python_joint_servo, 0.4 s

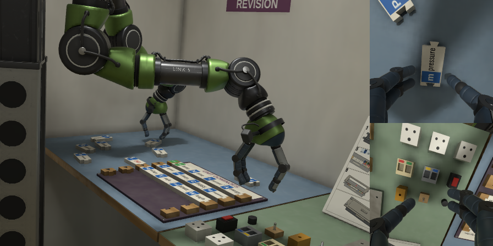R joints 8 -12 102 -28 -60 -133, 430 -311 134, -1 0 -100, -68 73 1, 52, tips 0 -35 146, 12 34 147, -12 34 147. L joints 42 11 59 -38 -84 -66, 332 541 35, 0 0 -100, -84 54 0, 50, tips 0 34 146, 12 -33 146, -12 -33 146. Torso joints 837. Base. Camera 35 -1212 449, 23 95 -20, 97 -22 7
right.servo_j([0.132, -0.202, 1.774, -0.484, -1.056, -2.326])
right.gripper.move(0.052)
right.move_thumb(0.000, -0.035, 0.146)
right.move_index(0.012, 0.034, 0.147)
right.move_middle(-0.012, 0.034, 0.147)
left.servo_j([0.738, 0.195, 1.034, -0.668, -1.473, -1.152])
left.gripper.move(0.050)
left.move_thumb(0.000, 0.034, 0.146)
left.move_index(0.012, -0.033, 0.146)
left.move_middle(-0.012, -0.033, 0.146)
torso.move(0.837)
base.move(0.000, 0.000, 0.000)

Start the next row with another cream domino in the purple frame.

left.servo_j([0.739, 0.242, 0.882, -0.678, -1.390, -1.086])
left.gripper.move(0.030)
left.move_thumb(0.000, 0.026, 0.145)
left.move_index(0.012, -0.027, 0.146)
left.move_middle(-0.012, -0.026, 0.147)
